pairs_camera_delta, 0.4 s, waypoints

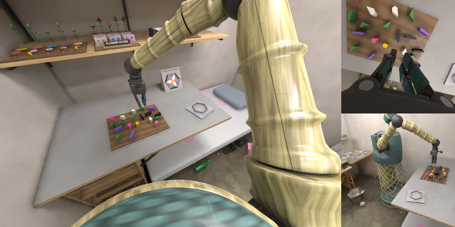R -187 -69 726, 0 72 70, 88 -32 33, 19. Base. Head -10 44. Camera 654, 0 -72 -70

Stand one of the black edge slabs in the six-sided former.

position x=-43 y=+55 z=+118 rotation rx=+0.5 ry=-7.6 rz=-7.0 | base forward=+0 left=+0 turn_left=+0.0
